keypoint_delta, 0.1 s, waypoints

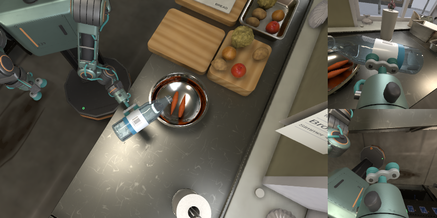R -428 716 291, 10 99 6, -26 8 -96, 40. L -127 897 263, 57 32 -76, -82 12 -56, 0. Camera 1093, 1 96 29, 100 -1 0

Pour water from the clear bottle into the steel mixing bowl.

R500500500 L501499502497497498497499498
